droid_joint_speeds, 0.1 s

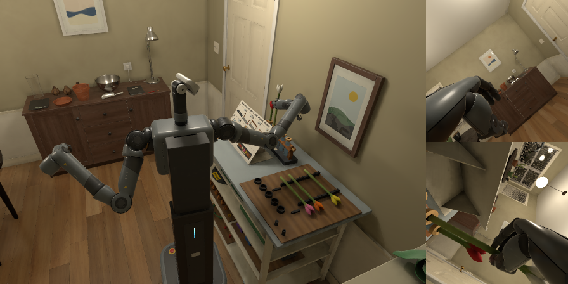R joints -2 59 60 69 109 -90 -141, 441 -713 333, 95 -18 -24, 19 98 0, 8, tips 16 34 123, 25 59 125, 6 58 124, -14 43 57. L joints -40 18 82 128 108 -74 -39, 214 582 294, 58 -1 -81, -81 1 -58, 45, tips 17 -16 123, 26 -77 124, 6 -77 124, -13 -41 67. Torso joints 734. Base. Camera -1116 154 1186, 80 -21 -56, -25 -97 0

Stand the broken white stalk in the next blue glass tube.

[0.00, -0.01, 0.00, -0.02, -0.01, -0.01, -0.03, 1.00, 0.000, 0.000, 0.000, 0.000, 0.000, 0.000, 0.000, 0.000, 0.000, 0.000, 0.000, 0.000, 0.00, 0.00, 0.00, 0.00, 0.00, 0.00, 0.00, 0.53, 0.000, 0.000, 0.000, 0.000, 0.000, 0.000, 0.000, 0.000, 0.000, 0.000, 0.000, 0.000, 0.000, 0.000, 0.000, 0.00]
